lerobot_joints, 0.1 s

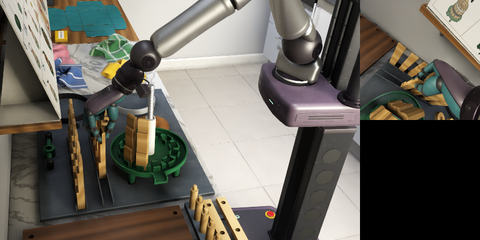R joints -36 45 -23 85 22 17 -4, 654 214 145, 0 0 -100, 99 15 0, 3, tips 14 37 124, 23 54 126, 7 56 125, -10 40 63, -21 38 55. Torso joints 753. Base. Camera 630 1134 791, -16 -83 -54, -99 14 7
{"j1.pos": -35.5, "j2.pos": 44.6, "j3.pos": -22.6, "j4.pos": 84.9, "j5.pos": 22.0, "j6.pos": 17.2, "j7.pos": -3.5, "grip.pos": 3, "thumb_x.pos": 14.2, "thumb_y.pos": 36.7, "thumb_z.pos": 124.1, "index_x.pos": 23.3, "index_y.pos": 54.0, "index_z.pos": 126.1, "middle_x.pos": 7.0, "middle_y.pos": 55.5, "middle_z.pos": 124.8, "ring_x.pos": -9.6, "ring_y.pos": 40.3, "ring_z.pos": 62.6, "little_x.pos": -20.7, "little_y.pos": 37.8, "little_z.pos": 54.6, "t1.pos": 752.9, "forward.pos": 0.0, "left.pos": 0.0, "turn_left.pos": 0.0}

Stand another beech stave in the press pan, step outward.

{"j1.pos": -35.7, "j2.pos": 44.4, "j3.pos": -22.8, "j4.pos": 84.8, "j5.pos": 21.8, "j6.pos": 17.6, "j7.pos": -3.4, "grip.pos": 0, "thumb_x.pos": 18.8, "thumb_y.pos": 65.2, "thumb_z.pos": 111.6, "index_x.pos": 20.0, "index_y.pos": 38.1, "index_z.pos": 119.4, "middle_x.pos": 5.5, "middle_y.pos": 43.6, "middle_z.pos": 118.1, "ring_x.pos": -9.7, "ring_y.pos": 40.4, "ring_z.pos": 62.7, "little_x.pos": -20.4, "little_y.pos": 37.8, "little_z.pos": 54.3, "t1.pos": 753.0, "forward.pos": 0.0, "left.pos": 0.0, "turn_left.pos": 0.0}
